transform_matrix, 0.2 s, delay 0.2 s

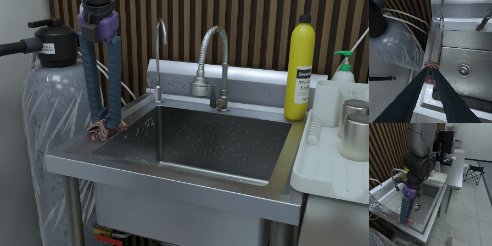R 685 -10 265, 29 18 -94, 6 -98 -17, 7. Camera -205 -586 658, 87 34 -36, 37 -93 0
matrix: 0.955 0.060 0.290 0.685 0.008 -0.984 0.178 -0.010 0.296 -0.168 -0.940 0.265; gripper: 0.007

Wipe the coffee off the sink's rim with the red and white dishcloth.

matrix: 0.958 0.063 0.279 0.646 0.012 -0.984 0.180 -0.060 0.286 -0.169 -0.943 0.304; gripper: 0.005
